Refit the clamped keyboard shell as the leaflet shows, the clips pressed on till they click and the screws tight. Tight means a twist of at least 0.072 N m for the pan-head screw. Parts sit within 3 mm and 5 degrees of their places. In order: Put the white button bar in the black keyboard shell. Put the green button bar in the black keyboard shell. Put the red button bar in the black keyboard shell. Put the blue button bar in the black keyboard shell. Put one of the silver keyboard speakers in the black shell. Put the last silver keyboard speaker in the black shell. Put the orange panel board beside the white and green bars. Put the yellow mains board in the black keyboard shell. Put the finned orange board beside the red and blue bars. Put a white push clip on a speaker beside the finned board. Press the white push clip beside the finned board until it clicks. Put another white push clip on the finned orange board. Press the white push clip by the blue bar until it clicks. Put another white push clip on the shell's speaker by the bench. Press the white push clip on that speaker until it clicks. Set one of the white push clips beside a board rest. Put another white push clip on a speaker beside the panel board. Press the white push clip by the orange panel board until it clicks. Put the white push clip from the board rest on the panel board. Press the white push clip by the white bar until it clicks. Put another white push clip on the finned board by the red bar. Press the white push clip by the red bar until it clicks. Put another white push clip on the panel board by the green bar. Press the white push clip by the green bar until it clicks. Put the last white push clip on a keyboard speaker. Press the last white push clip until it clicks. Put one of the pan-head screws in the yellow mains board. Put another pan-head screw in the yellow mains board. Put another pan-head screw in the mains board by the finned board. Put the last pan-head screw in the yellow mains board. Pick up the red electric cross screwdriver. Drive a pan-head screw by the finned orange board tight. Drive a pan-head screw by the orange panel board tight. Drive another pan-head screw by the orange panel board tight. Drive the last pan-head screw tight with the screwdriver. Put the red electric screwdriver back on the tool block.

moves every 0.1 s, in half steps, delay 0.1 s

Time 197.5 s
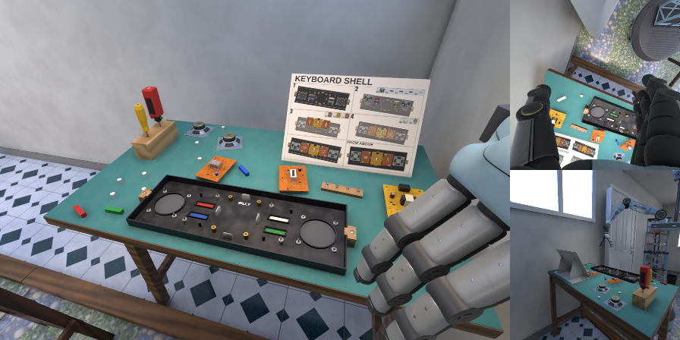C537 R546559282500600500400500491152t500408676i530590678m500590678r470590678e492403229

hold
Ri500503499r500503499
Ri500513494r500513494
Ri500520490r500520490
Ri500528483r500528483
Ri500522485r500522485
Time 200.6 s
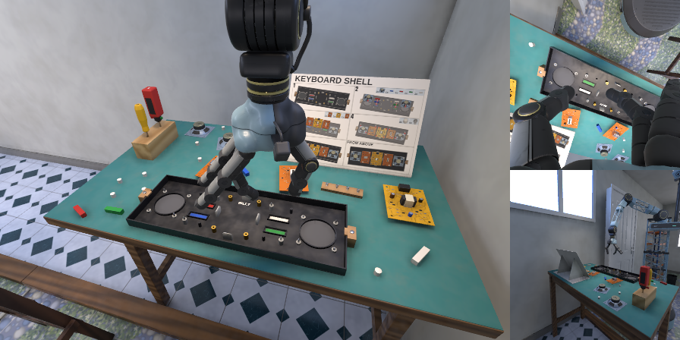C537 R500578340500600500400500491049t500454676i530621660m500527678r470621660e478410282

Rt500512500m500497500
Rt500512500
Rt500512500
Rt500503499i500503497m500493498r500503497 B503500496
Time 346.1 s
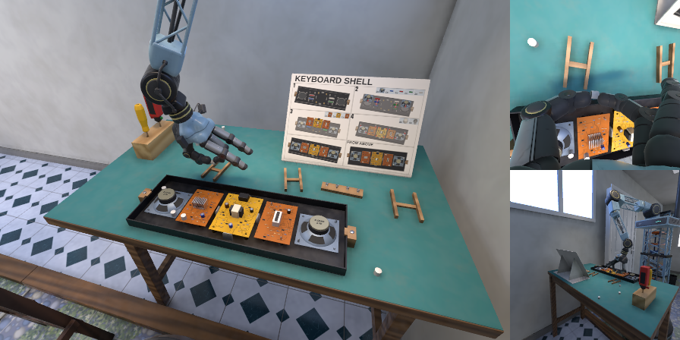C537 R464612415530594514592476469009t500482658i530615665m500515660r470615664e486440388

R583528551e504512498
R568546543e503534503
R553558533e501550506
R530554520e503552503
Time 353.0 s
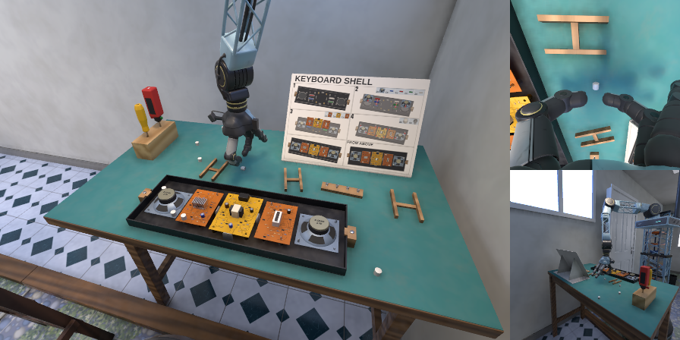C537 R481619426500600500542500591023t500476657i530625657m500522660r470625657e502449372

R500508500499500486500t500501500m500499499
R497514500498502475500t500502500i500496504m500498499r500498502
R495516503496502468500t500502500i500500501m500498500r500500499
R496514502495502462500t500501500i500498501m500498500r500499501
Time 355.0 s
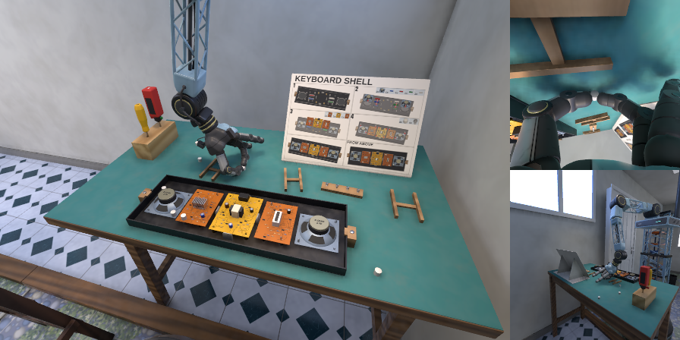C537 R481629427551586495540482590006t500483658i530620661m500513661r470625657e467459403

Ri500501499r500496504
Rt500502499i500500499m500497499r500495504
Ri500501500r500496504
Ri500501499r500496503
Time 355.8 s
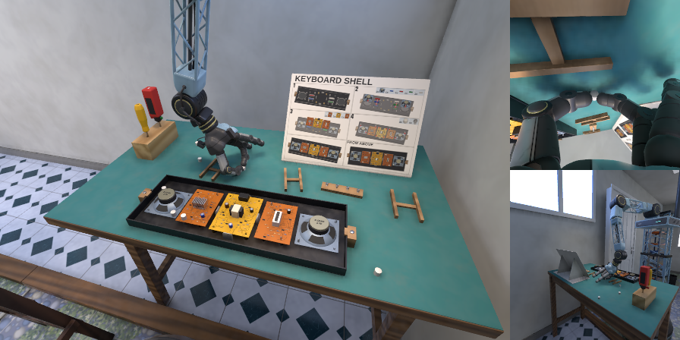C537 R481629427551586495540482590006t500483658i530617664m500513660r470615665e467459403

R500494500i500499500r500498502
R500490500i500498501
R500490500500500503500r500500499
R503492500505498512500r500503497
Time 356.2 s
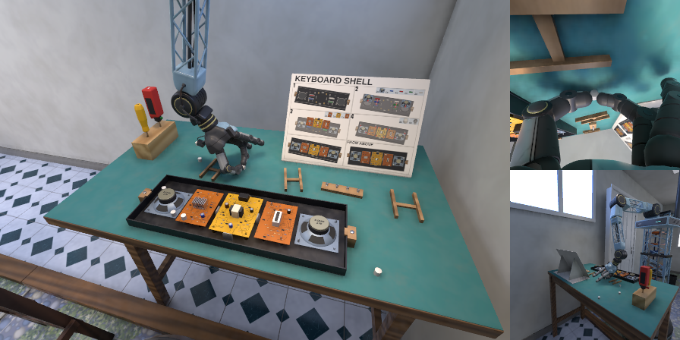C537 R481627427550586495540482590006t500483658i530614665m500513660r470614666e468457402

R504496498511496525500
R504498495514494530500
R505498497513494531500
R503500497513494531500
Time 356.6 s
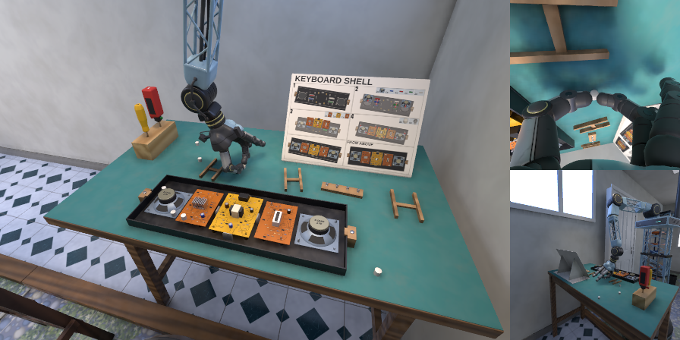C537 R481627426533594504540483590006t500483658i530613666m500513660r470612668e480452394

R503500497514494533500
R504498495514494533500
R505498497516494531500
R504500498516494531500
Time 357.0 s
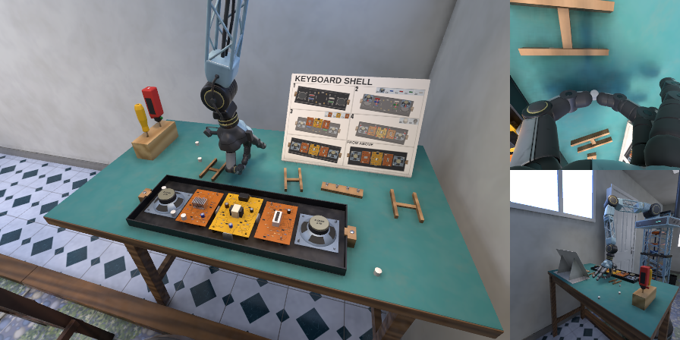C537 R481627426510598515540482590006t500483658i530613666m500513660r470612668e494450381

R504502498513494531500
R504502498513494531500
R503500500514496533500
R504500498514496533500
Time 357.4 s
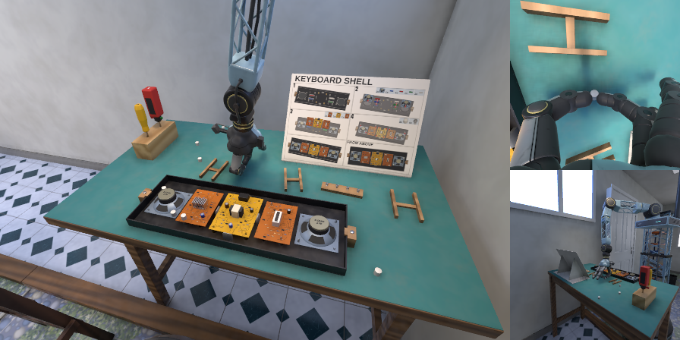C537 R481627427487596524540483590006t500483658i530613666m500513660r470612668e501451374

R505502497516494531500e515518482
R504502498514494530500e514524483
R504502498514494530500
R504504495513494531500
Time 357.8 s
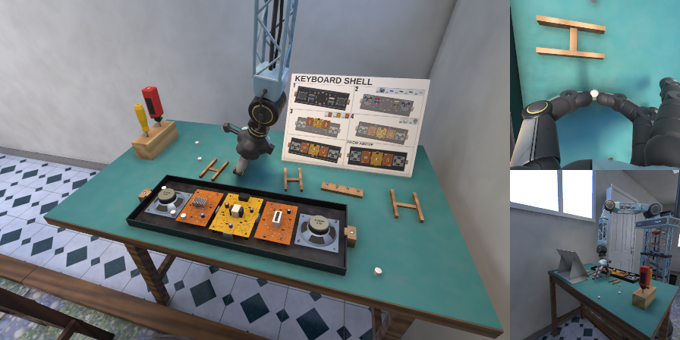C537 R482627426465588533540482590006t500483658i530613666m500513660r470612668e504455370

R503504497514496530500
R501506498507498519500
R501508498
R499508502
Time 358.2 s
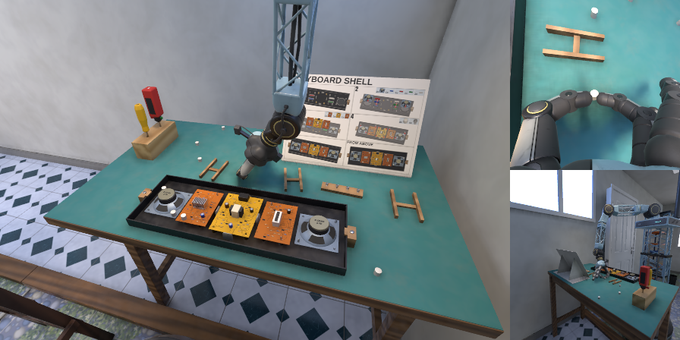C537 R482628426452580537540483590006t500483658i530613666m500513660r470612668e506462367

R500506500
R504502498
R505502497t500501499m500498499r500505496
R503502500m500499500r500502499
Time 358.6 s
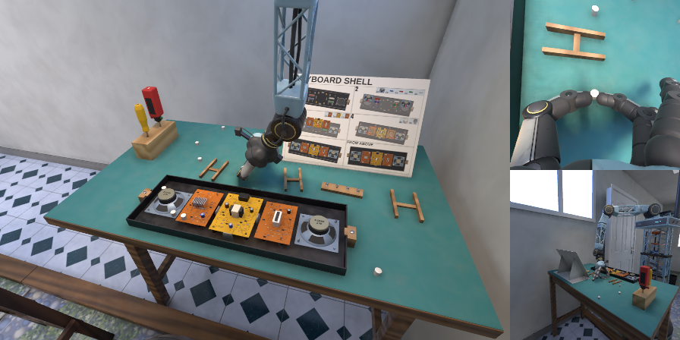C537 R483629426452580537541483590006t500483658i530613666m500512660r470612668e506463366

Rt500499500m500501500r500501500
hold
Rt500498500m500502500
Rt500498500
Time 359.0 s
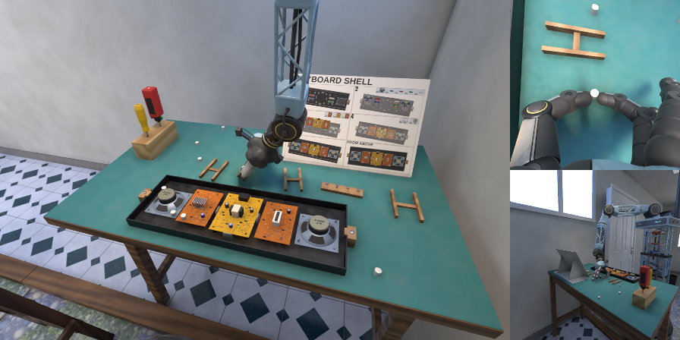C537 R483629426452580537541483590007t500483658i530613666m500513660r470612668e506463366

Rt500495500m500504500
Rt500494501m500504500
Rt500493501
Rt500494501m500502500
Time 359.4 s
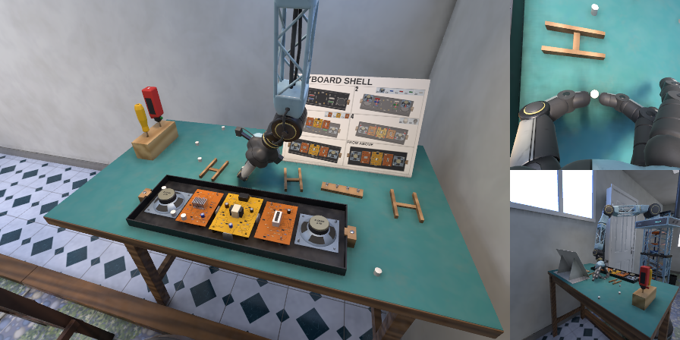C537 R483629426452580537541483590015t500479657i530613666m500517660r470611668e506463366

R500498500
R500486500500500497500
R500474500497500495500t500498501
R499474502489500485500t500502500i500505496m500501500r500506495
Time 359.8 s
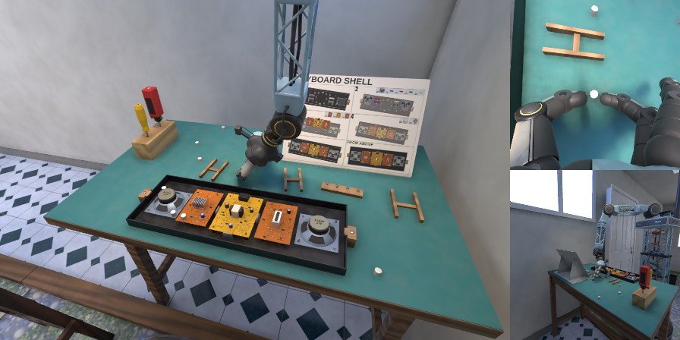C537 R483626426454581536540483590020t500475658i530613666m500518661r470611668e506459367

R496482502482502478500t500504500i500508494r500507494e454438558
R495486503478502474500i500509493r500510492e439442574
R496488502478502474500i500507495e425446581
R497486503478502474500r500507494e409448588
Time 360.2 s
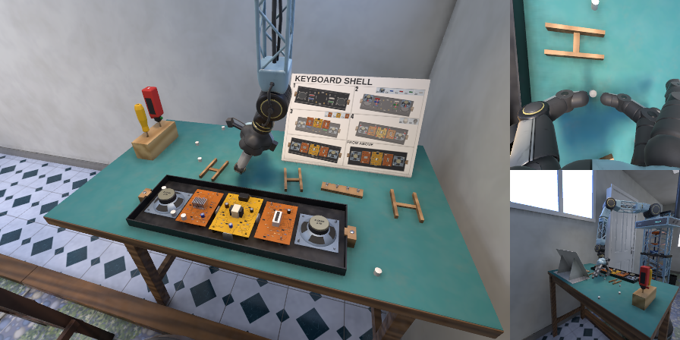C537 R483623426470592524539489591017t500478658i530623659m500519661r470618663e494447380

R496490502476502472500r500505496e403460586
R496488505478502474500i500500499r500505496
R496490505479502475500
R497488503481502476500i500501499r500504496e378484578
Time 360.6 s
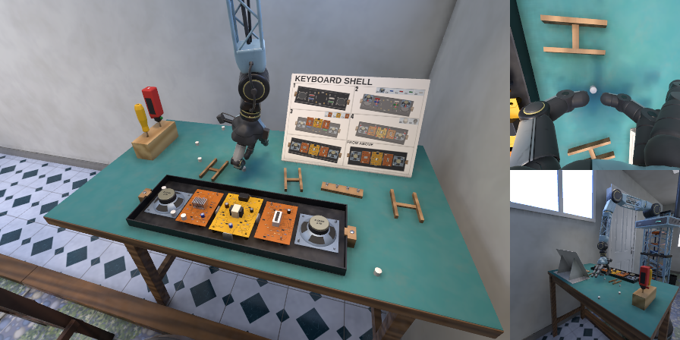C537 R482621426488599510540496592017t500479658i530623658m500519661r470622659e473440398

R496486505482502478500e383490566
R499488502487502481500r500502498
R499492502
R500498500
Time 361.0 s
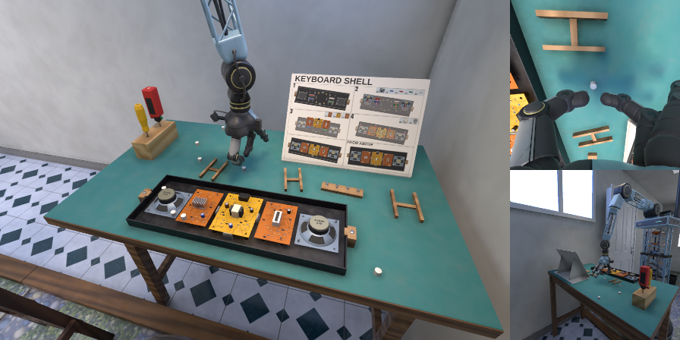C537 R482618426500600501541499591017t500479658i530625657m500519661r470625657e455438407

hold
hold
Rt500498502m500502502
Rt500486512m500515511
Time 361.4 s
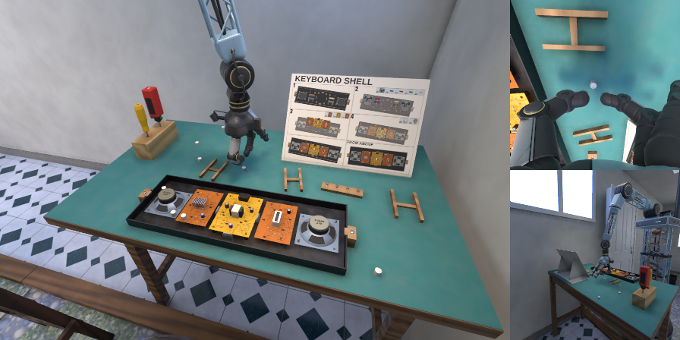C537 R482619426500600501541499591018t500478658i530625657m500519661r470625657e454438408

Rt500462521m500541520
Rt500444518m500554516
R500500500t500443506m500549506
Rt500464499m500529499
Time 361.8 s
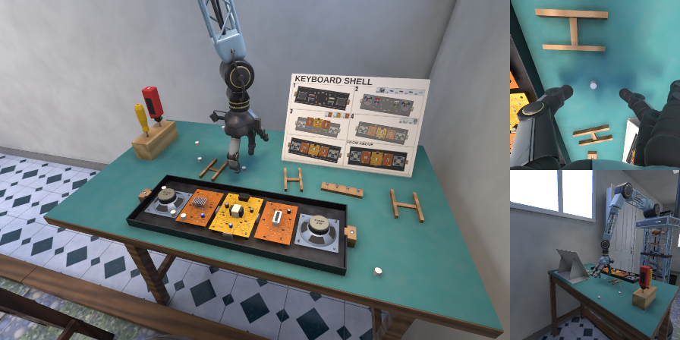C537 R482619426500600501541499591121t500428681i530625657m500572681r470625657e454438408

Rt500481496m500518497
Rt500491497
hold
R496500507t500500499m500497500
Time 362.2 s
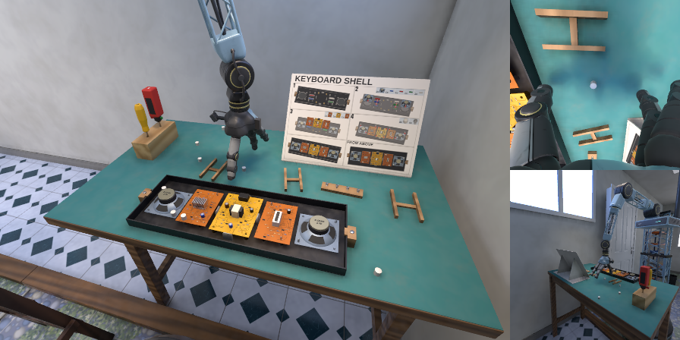C537 R482619426500600501541499591152t500409676i530625657m500590678r470625657e454438408

R492500522t500505500m500492500
R489498535498498499500t500509500m500490500
R486498543t500510499m500490499
R484498544500496500500t500510499m500490499
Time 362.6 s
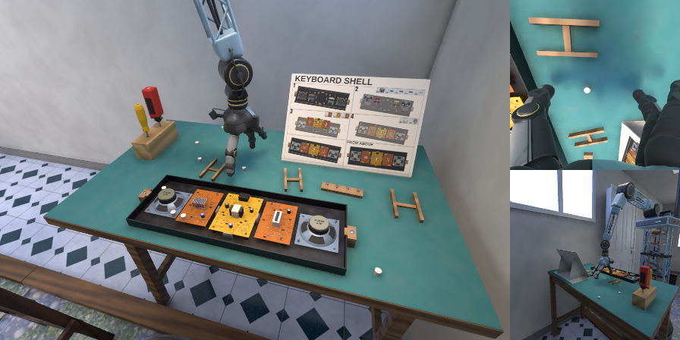C537 R480618433500600500540500592138t500417677i530625657m500578679r470625657e447440411

R484498541t500508499m500490499
R487496541500494500500t500507500m500490500
R486496543500494500500t500506500m500489500
R484496544500492500500t500507500m500489500
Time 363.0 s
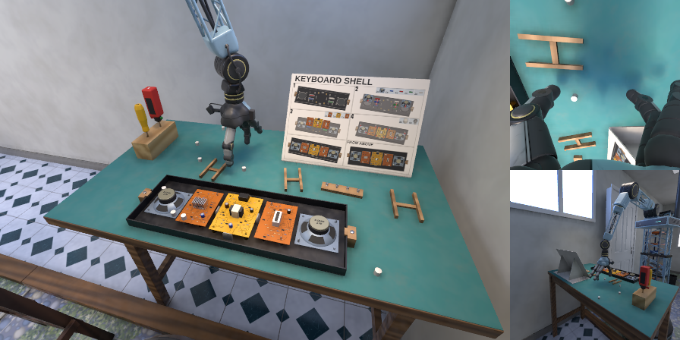C537 R477618442500600500536500593116t500426676i530625657m500566678r470625657e439443414

R487494544501492498500t500508500m500489500
R487494541501492498500t500508499m500489500
R487494541500494500500t500509499m500488500
R486494543500494500500t500509500m500488500
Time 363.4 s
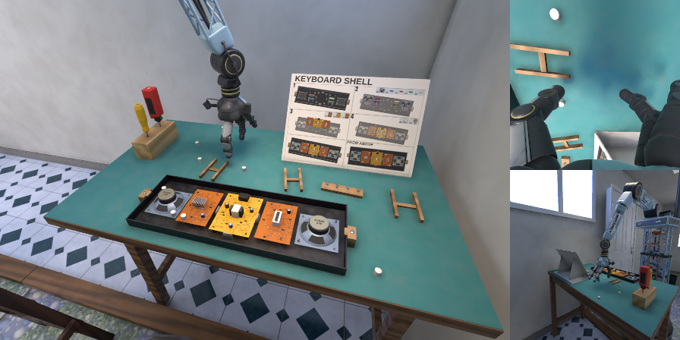C537 R474617451500600500531500595093t500435676i530625657m500552678r470625657e433445416

R486492543500492500500t500509500m500488500
R484492541500492500500t500510500m500488500
R486490543500492500500t500510500m500488500e474512507
R487490541500492500500t500509500m500488500e474514507
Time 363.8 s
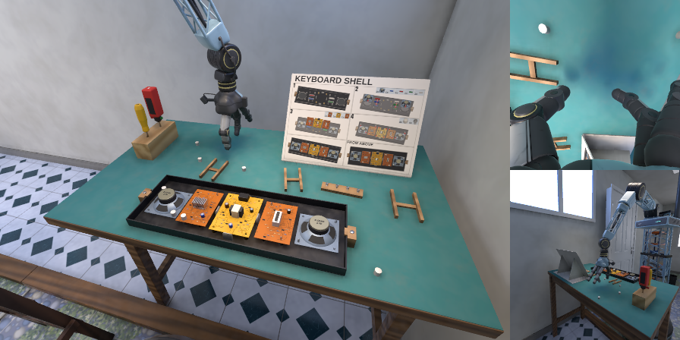C537 R471615461500600499525501597069t500445676i530625657m500538678r470625657e427448417

R486490543501494498500t500510500m500489500
R487490541501494498500t500511500m500489500
R487490541500492500500t500512500m500495500
R487490541502492501500t500512500m500496500
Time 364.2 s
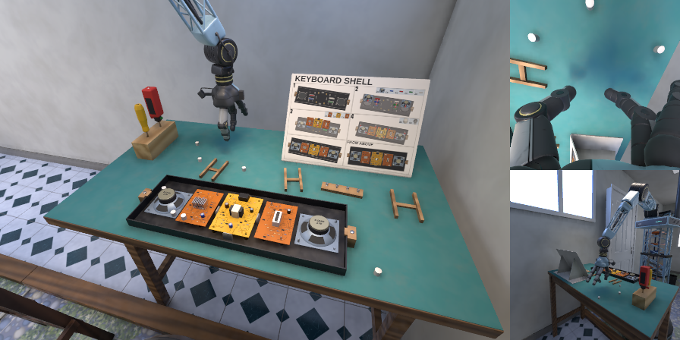C537 R468613470500600500520500598045t500457676i530625657m500525678r470625657e422450418

R486490543502492501500t500512500m500498500
R486490543500492500500t500512500
R485492540500494500500t500505500
R487494541500494500500t500501499i500497503m500495499r500496503
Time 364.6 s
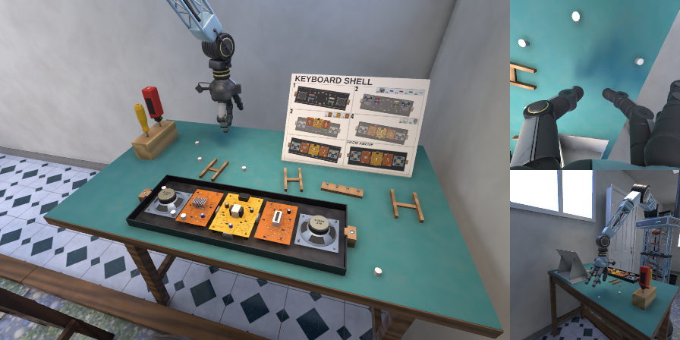C537 R464611479500600500515500599031t500469676i530625657m500523678r470625657e420453419

R486494543500492500500t500501500i500499500m500499500r500500501
R486496543501492498500t500505500
R486498543501492498500t500504500i500501499
R484500541500492500500t500505500
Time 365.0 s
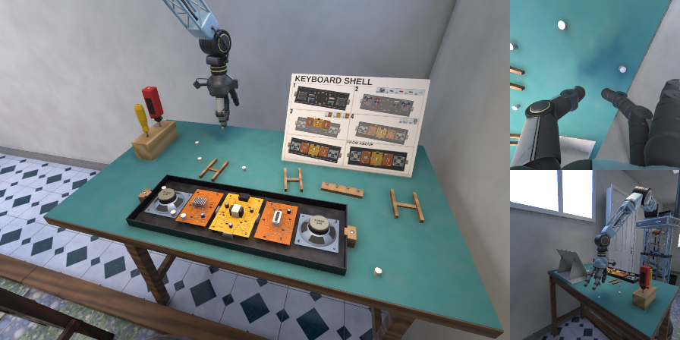C537 R461610488501600499509501600026t500472676i530620661m500522678r470624657e418459419

R486502543502494501500t500501499i500503497m500497499r500499501
R487510541502494501500t500500501i500503497m500501500r500501500
R488516539t500501500i500504496
R488522537501496498500i500503497
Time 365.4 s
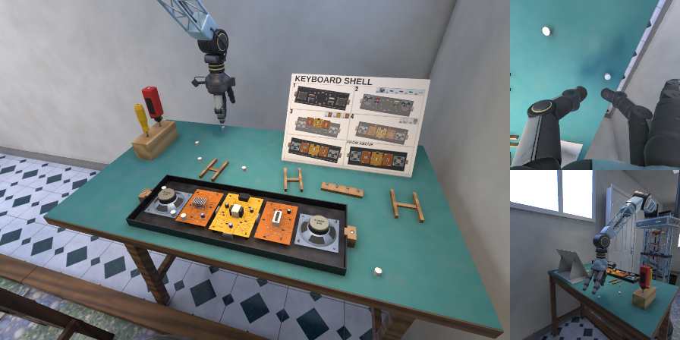C537 R458612497500600499505501600025t500473676i530621661m500522678r470625657e418468419

R489528532
R491532524502498501500t500501500i500503497
R497536513i500503497r500502498
R501530506
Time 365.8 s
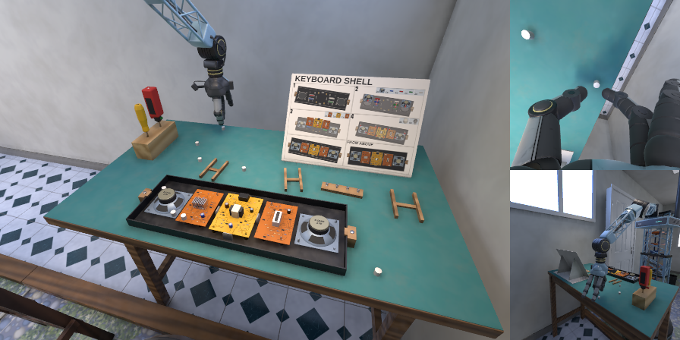C537 R456619503500600499503501600025t500475676i530619662m500523678r470623659e421482416

Ri500503497
R497502500i500503497
Ri500506494
hold
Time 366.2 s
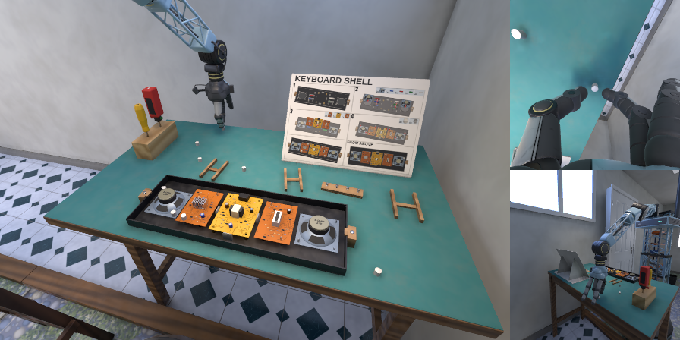C537 R456621503500600500503500600025t500475676i530617663m500523678r470623659e421484416

R501504498
R501514498
R501522498
R503522500
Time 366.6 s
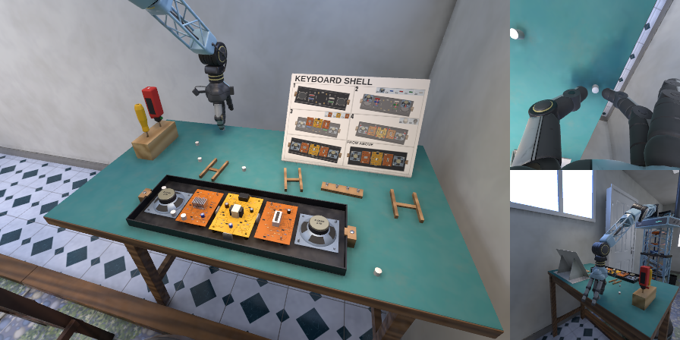C537 R456623503500600500503500600025t500475676i530619662m500523678r470623659e422487415

R501516498t500503500m500498500r500502498
R500508500t500505500m500496500
R500502503
Rt500505500m500496500
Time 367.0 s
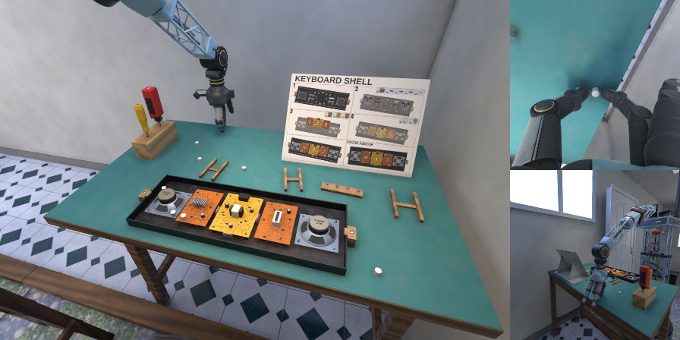C537 R456626503500600500503500600018t500478676i530619662m500520678r470622660e423491414

Rt500504500m500496500
Rt500505500m500496500
Rt500504500m500496500
Rt500501500m500499500
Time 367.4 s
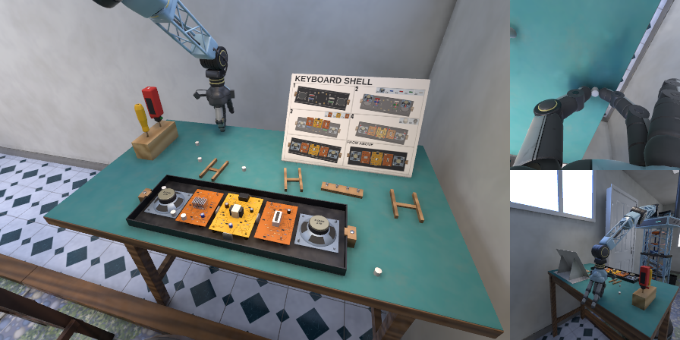C537 R456626503500600500503500600011t500482676i530619662m500517678r470622660e423491414

Rt500501499i500504496m500498499r500501499
Rt500502499i500503498m500496499r500499500
Ri500502498r500499501
R501490498i500502499
R501472498
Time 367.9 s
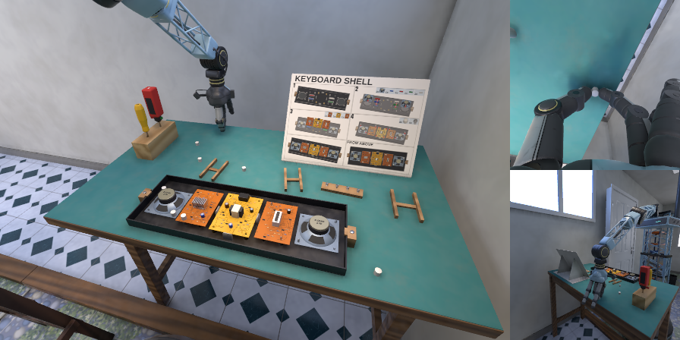C537 R456626503500600500503500600011t500482676i530620661m500516678r470618663e423490414

R503454490i500498502r500501499e475432521
R511450471i500499501e472410521
R521452450e482398519
R530464429r500499501e497398510
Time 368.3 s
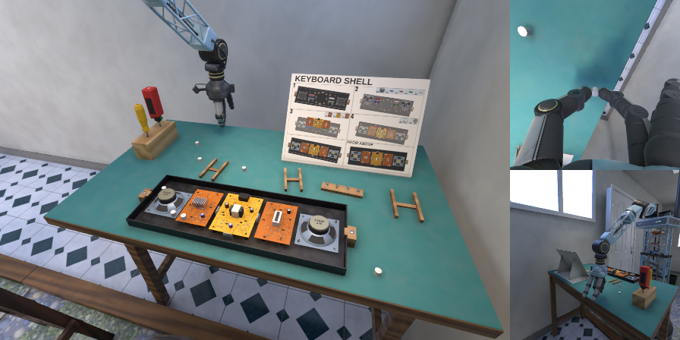C537 R458617499500600501503499600010t500482676i530619662m500516678r470620662e418471418

R535472414
R537482406
R539486403
R540490401
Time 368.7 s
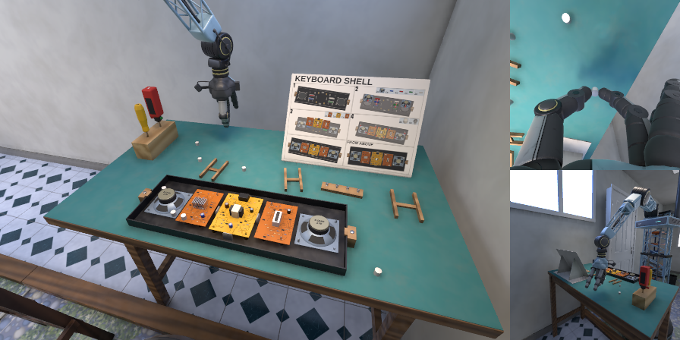C537 R465611480500600501503499600010t500482676i530620662m500516678r470619662e423451418

R542492402
R539496403
R539496403
R539496403e552462481
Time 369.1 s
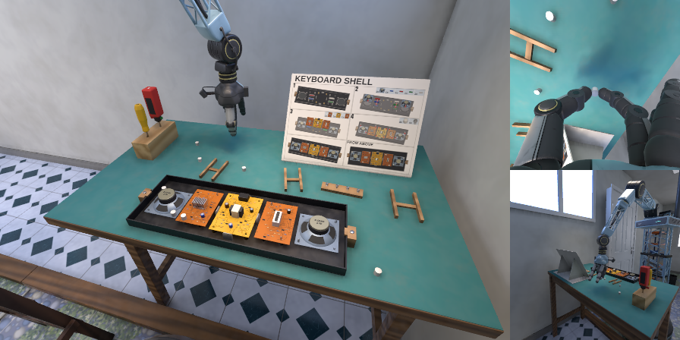C537 R474610458500600501503499600010t500482676i530620662m500516678r470619662e435439415

R539496400
R538498401
R539498403
R540498401
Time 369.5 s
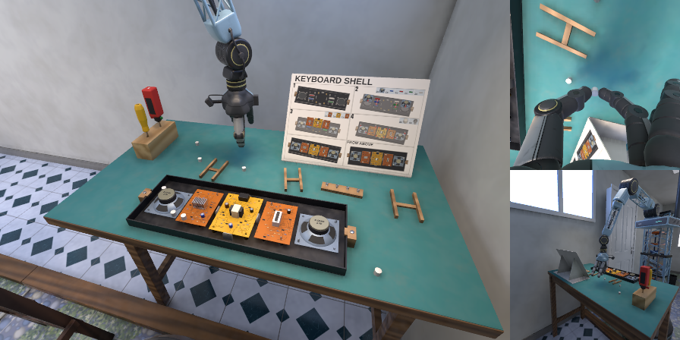C537 R482609437500600501503499600010t500482676i530620662m500516678r470619662e450432408

R540498401
R539500403
R538502401
R538500401
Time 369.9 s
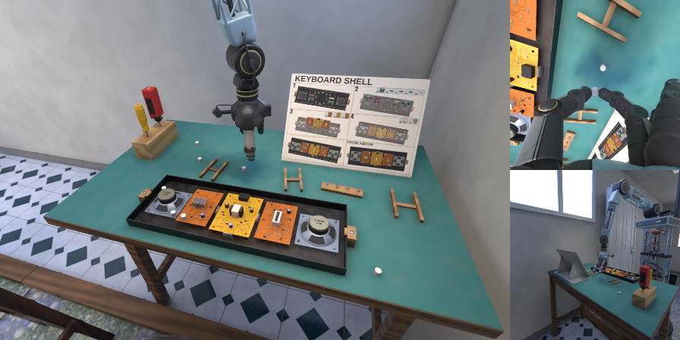C537 R491609415500600501503499600010t500482676i530620662m500516678r470619662e469427397

R538500401
R539502403
R540504401
R538506401
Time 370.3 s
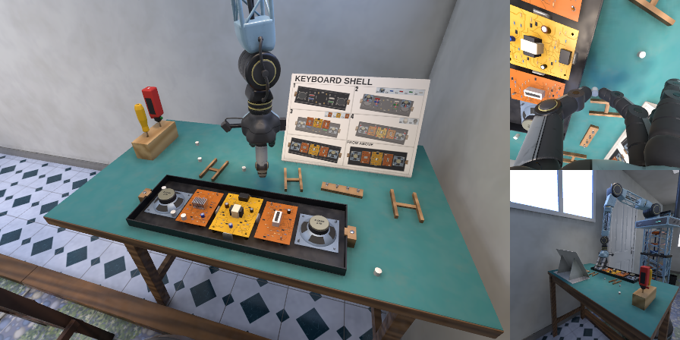C537 R500609394500600501502499600010t500482676i530620662m500516678r470619662e488425382

R538506401
R539508403
R538510401
R538514401
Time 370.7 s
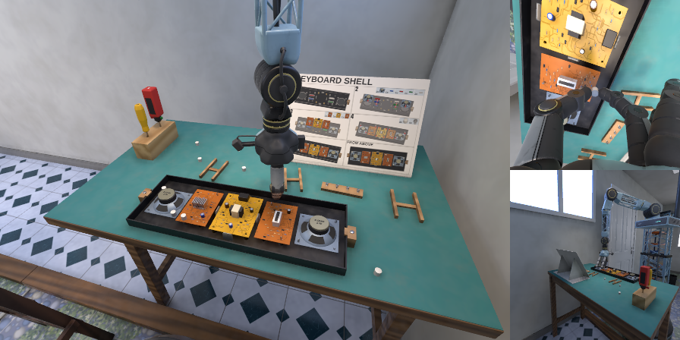C537 R508611373500600500503500600010t500482676i530620662m500516678r470619662e504426364

R537516406
R533516413
R530516426
R520522451
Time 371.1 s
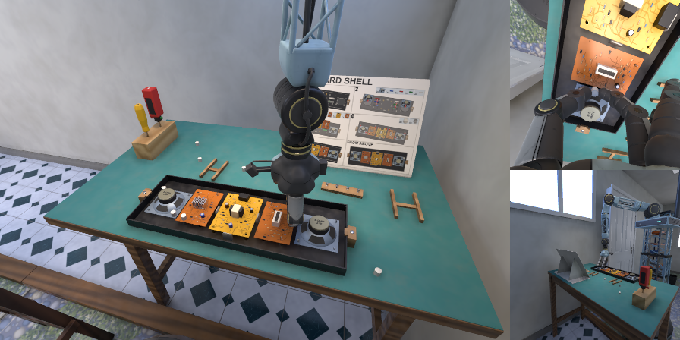C537 R516614353500600501503499600010t500482676i530620662m500516678r470619662e514430346

R510526475498500499500
R502518491
hold
hold
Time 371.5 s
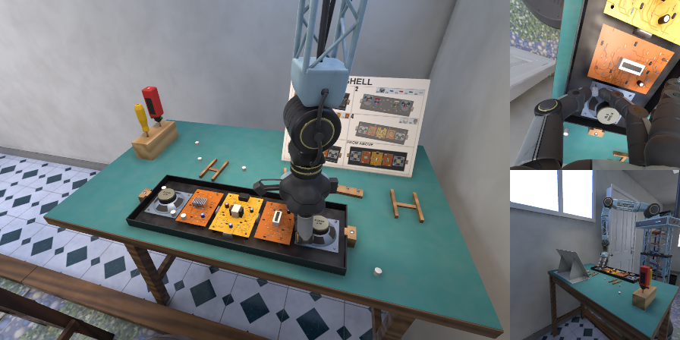C537 R518618348500600500502500600010t500482676i530620662m500516678r470619662e516433344

hold
R499506502
R499514502m500497499r500501499
R500516500t500501500m500499500r500501500
